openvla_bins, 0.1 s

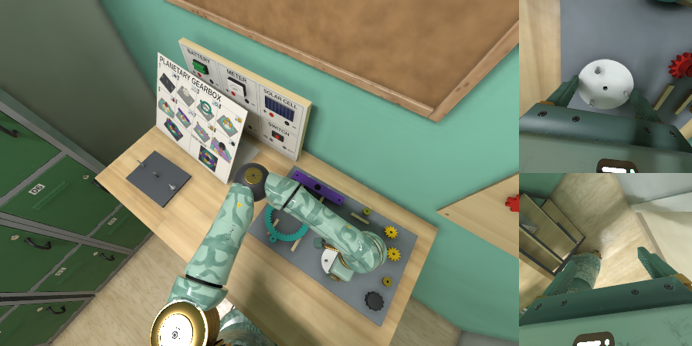R 521 660 306, 4 45 89, 46 78 -41, 110. L 235 266 692, 4 45 89, 57 -74 35, 91. Camera 776, -4 -45 -89

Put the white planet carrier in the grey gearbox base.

128 128 128 128 128 128 255 126 122 118 128 128 128 174
